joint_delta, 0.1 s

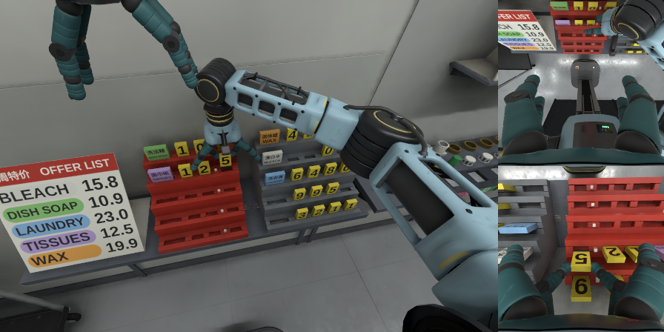R joints 81 13 -77 72 77 -97 -33, 536 -34 1022, 3 0 -100, 0 100 0, 112, tips 18 -84 121, 19 84 122, -19 21 132, -19 -22 132. L joints 153 15 -123 78 -30 97 -42, 418 69 1319, 0 0 -100, 0 -100 0, 112, tips 19 66 131, 19 -66 131, -19 -66 131, -19 66 131. Torso joints 753. Base. Head -11 49. Camera 131 -15 1451, 65 -13 -75, -20 -98 0

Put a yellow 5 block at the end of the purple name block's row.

R497502499504499502502500t500500500i500500500m500487496r500514496 B500500500 E500499
